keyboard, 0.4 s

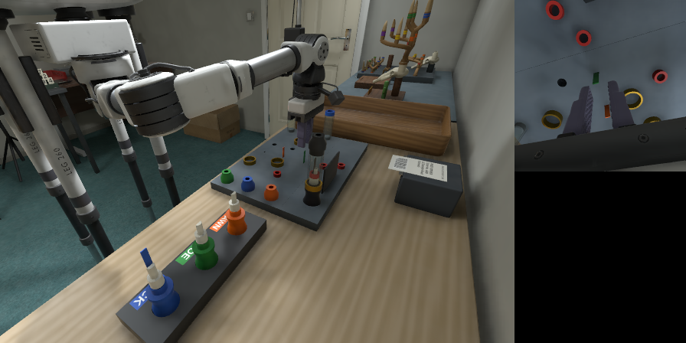R 117 292 610, 0 100 -1, -60 -1 -80, 21. Camera 387, -2 54 84, 100 4 0

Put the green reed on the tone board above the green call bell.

> d3 f9 w4 q2
